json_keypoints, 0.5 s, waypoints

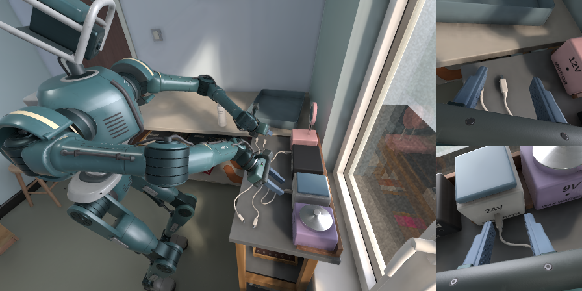R 618 -17 78, 74 -12 -66, -17 -99 -1, 42. L 570 334 74, 40 63 -66, 85 -52 1, 60. Base. Camera 537 -511 620, -19 78 -59, 98 16 -10
{"right": {"points": [528.8, -2.3, 157.0, 623.4, 14.0, 78.6, 612.9, -47.5, 78.0]}, "left": {"points": [522.0, 257.5, 154.0, 604.0, 312.6, 74.9, 535.5, 354.7, 74.1]}, "base": [0.0, 0.0, 0.000]}

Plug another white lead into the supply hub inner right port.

{"right": {"points": [429.3, -68.8, 203.5, 526.7, -71.6, 123.0, 492.0, -143.2, 122.8]}, "left": {"points": [533.1, 249.9, 138.6, 606.3, 316.5, 59.7, 532.4, 348.2, 59.0]}, "base": [0.2, 0.0, 0.000]}
